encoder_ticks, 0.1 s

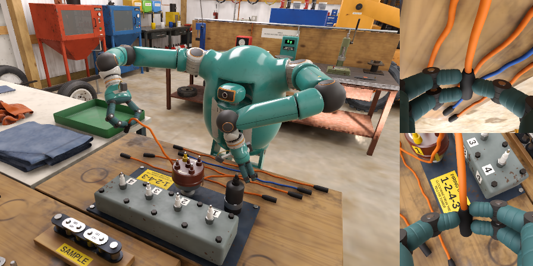R joints 77 77 -57 95 -67 62 -127, 542 -229 197, 27 54 -80, 92 -38 6, 9, tips 0 -15 130, 12 10 131, -12 12 131. L joints 95 46 -91 97 -82 95 -81, 401 175 47, -25 33 -91, -86 -51 5, 10, tips 0 15 130, 12 -13 130, -12 -12 131. Torso joints 478. Base. Camera 1149 331 576, -81 -38 -44, -45 89 4
2919,2929,1401,3129,1282,2752,599,9,0,-15,130,12,10,131,-12,12,131,3125,2570,1016,3153,1120,3132,1131,10,0,15,130,12,-13,130,-12,-12,131,478,0,0,2048

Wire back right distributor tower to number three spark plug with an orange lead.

2918,2929,1401,3128,1282,2752,599,0,0,1,120,12,-1,124,-12,-3,122,3127,2572,1018,3153,1122,3135,1130,0,0,-3,118,12,-1,123,-12,3,122,478,0,0,2048
